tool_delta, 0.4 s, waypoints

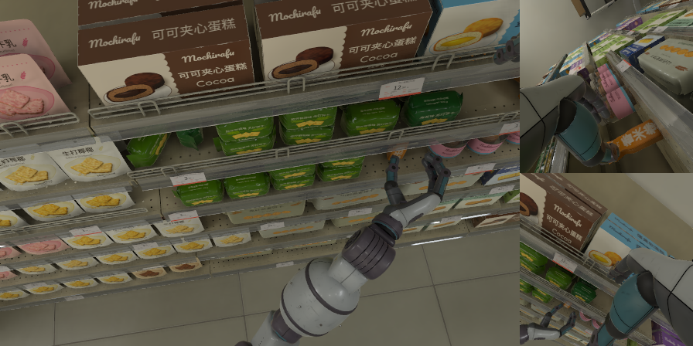R 328 566 338, 0 100 0, -15 0 99, 119, tips 21 -14 152, 30 130 154, 6 130 155. L 289 1001 432, 3 9 100, -100 0 3, 51, tips 21 -22 154, 30 -94 155, 6 -94 155. Camera 2040, -5 92 38, 100 6 0

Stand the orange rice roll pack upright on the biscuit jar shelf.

R500500500 L497491453500500500499t500499500i500501500m500500500
